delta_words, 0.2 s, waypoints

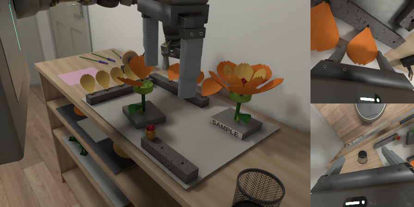R 17 128 337, 0 100 0, -37 0 93, 110. L 99 401 1073, 14 97 20, -81 0 59, 86. Base. Camera 1371, 0 47 88, 100 -1 0

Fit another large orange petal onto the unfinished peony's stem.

R right 0 L right 0 tipaway 0 close 2 B500500500
